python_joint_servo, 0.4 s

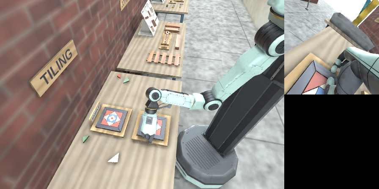R joints 26 16 93 35 -96 -66, 583 -111 23, 0 0 -100, 67 74 0, 8, tips 22 36 130, 24 72 131, 8 54 76, -13 52 68. Torso joints 664. Base. Camera 860 267 894, -34 -59 -74, -87 50 0
arm.servo_j([0.458, 0.283, 1.615, 0.618, -1.671, -1.153])
arm.gripper.move(0.008)
arm.move_thumb(0.022, 0.036, 0.130)
arm.move_index(0.024, 0.072, 0.131)
arm.move_middle(0.008, 0.054, 0.076)
arm.move_ring(-0.013, 0.052, 0.068)
torso.move(0.664)
base.move(0.000, 0.000, 0.000)

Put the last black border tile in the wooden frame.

arm.move_thumb(0.022, 0.035, 0.130)
arm.move_index(0.024, 0.073, 0.131)
